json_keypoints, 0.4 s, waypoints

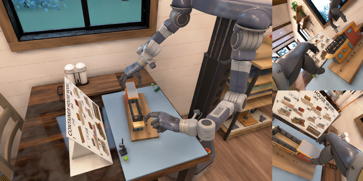R 484 -113 202, -1 -3 -100, 93 -37 0, 68, tips 15 5 125, 24 88 126, 6 88 125, -10 41 63, -22 40 56. L 533 156 151, 37 -54 -76, -43 62 -65, 68, tips 15 -5 125, 24 -88 125, 6 -88 126, -10 -40 66, -22 -39 60. Base. Camera 919 585 787, -44 -66 -61, -84 55 1
{"right": {"points": [485.9, -109.9, 322.1, 443.3, -97.0, 202.3, 525.3, -129.4, 202.1], "thumb": [15.1, 4.9, 124.6], "index": [23.6, 87.8, 125.6], "middle": [6.1, 88.3, 125.4], "ring": [-9.9, 40.8, 62.9], "little": [-21.9, 39.9, 55.6]}, "left": {"points": [488.6, 220.0, 241.5, 514.3, 183.2, 121.8, 552.2, 128.3, 179.2], "thumb": [14.8, -5.2, 124.5], "index": [23.9, -88.0, 125.3], "middle": [6.5, -88.4, 125.6], "ring": [-10.1, -40.4, 66.1], "little": [-21.7, -38.7, 59.9]}, "base": [0.0, 0.0, 0.000]}

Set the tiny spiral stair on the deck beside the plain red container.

{"right": {"points": [486.5, -108.7, 331.9, 444.2, -96.7, 212.0, 525.6, -128.9, 211.9], "thumb": [15.0, 5.7, 124.6], "index": [23.5, 88.0, 125.6], "middle": [6.0, 88.7, 125.4], "ring": [-9.9, 40.9, 64.8], "little": [-21.7, 39.9, 59.0]}, "left": {"points": [488.3, 219.4, 242.1, 513.9, 182.8, 122.3, 552.1, 127.5, 180.1], "thumb": [14.9, -4.7, 124.5], "index": [23.9, -87.7, 125.3], "middle": [6.4, -88.6, 125.6], "ring": [-10.1, -40.5, 66.2], "little": [-21.4, -38.6, 59.9]}, "base": [0.0, 0.2, 0.000]}
